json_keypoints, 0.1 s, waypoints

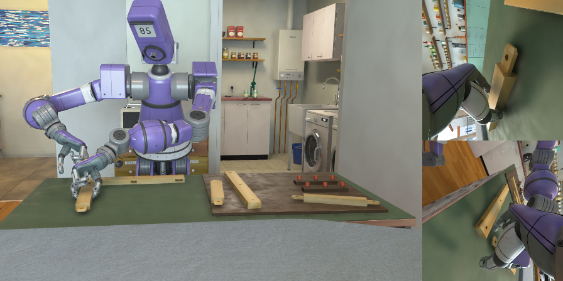R 442 -276 913, 54 5 -84, -14 99 -3, 42, tips 15 8 124, 15 86 125, 6 43 74, -10 40 66. L 613 -204 875, 75 11 -66, -14 99 0, 20, tips 14 -21 124, 15 -67 125, 7 -45 63, -10 -43 55. Base. Camera 1775 82 1243, -98 8 -17, 8 100 1
{"right": {"points": [377.0, -282.4, 1013.4, 446.2, -307.1, 913.6, 437.9, -245.9, 911.7], "thumb": [15.1, 7.8, 124.4], "index": [15.3, 86.0, 125.5], "middle": [6.3, 43.1, 74.4], "ring": [-9.9, 40.1, 66.0]}, "left": {"points": [523.3, -216.6, 954.1, 610.2, -184.1, 875.4, 615.8, -223.8, 875.4], "thumb": [14.4, -20.6, 124.4], "index": [15.0, -66.7, 125.1], "middle": [6.6, -44.6, 63.1], "ring": [-10.4, -43.0, 55.5]}, "base": [0.0, 0.0, 0.000]}

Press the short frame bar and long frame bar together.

{"right": {"points": [380.4, -288.4, 1014.7, 447.7, -309.6, 913.9, 440.3, -255.8, 912.3], "thumb": [15.6, 15.3, 123.9], "index": [15.4, 77.9, 125.0], "middle": [6.3, 43.1, 73.5], "ring": [-9.9, 40.1, 65.0]}, "left": {"points": [523.1, -216.8, 954.1, 610.7, -191.2, 875.2, 614.4, -216.4, 875.2], "thumb": [19.3, -62.2, 107.5], "index": [22.8, -26.1, 104.9], "ring": [-10.4, -43.0, 55.4]}, "base": [0.0, -0.1, 0.000]}
